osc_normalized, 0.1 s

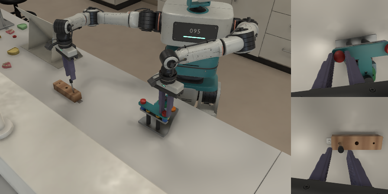R 303 -576 148, 0 0 -100, -62 -78 0, 36. L 476 -81 145, 0 0 -100, -50 -87 0, 26. Base. Camera 1404 4 966, -77 -14 -62, -19 98 1

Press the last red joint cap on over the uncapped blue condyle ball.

[0.000, 0.000, 0.000, 0.000, 0.000, 0.000, 0.43, 0.000, 0.000, 0.000, 0.000, 0.000, 0.000, 1.00, 0.000, 0.000, 0.000]
